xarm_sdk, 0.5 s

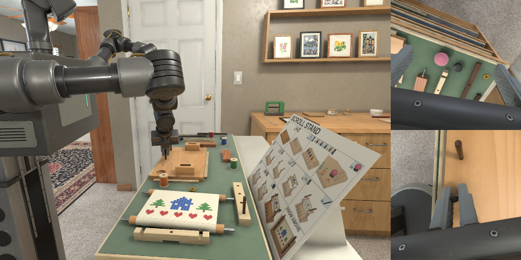R 406 171 70, -5 49 -87, 99 11 0, 9. L 336 488 244, 0 0 -100, 0 100 0, 110. Base. Camera 490 -741 399, 5 97 -24, 100 -6 -1
right.set_servo_cartesian([406.0, 170.9, 70.0, 179.8, -29.8, 96.6])
right.set_gripper_position(72)
left.set_servo_cartesian([336.0, 488.1, 243.6, -180.0, 0.0, -180.0])
left.set_gripper_position(850)
base.move(0.0, 0.0, 0.0)

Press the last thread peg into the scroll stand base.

right.set_servo_cartesian([405.9, 171.4, 79.4, 179.9, -29.7, 96.6])
right.set_gripper_position(138)
left.set_servo_cartesian([335.7, 488.1, 243.2, -180.0, 0.0, -180.0])
